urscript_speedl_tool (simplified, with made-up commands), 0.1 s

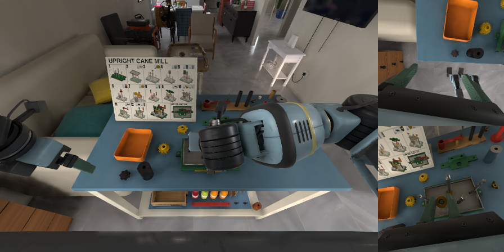R 56 360 267, 0 77 64, 100 0 -1, 26. L -311 326 158, 2 99 16, 98 1 -18, 110. Base. Head 0 48. Camera 511, 0 74 67, 100 0 0

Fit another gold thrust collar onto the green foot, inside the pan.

right: speedl(in_tool([-0.002, -0.001, 0.003, 0.00, 0.00, 0.00]), a=5)
right: rq_move(254)
left: speedl(in_tool([0.000, 0.000, 0.000, 0.00, 0.00, 0.00]), a=5)
left: rq_move(0)
set_base([0.000, 0.000, 0.00])
set_head([0.00, 0.00])
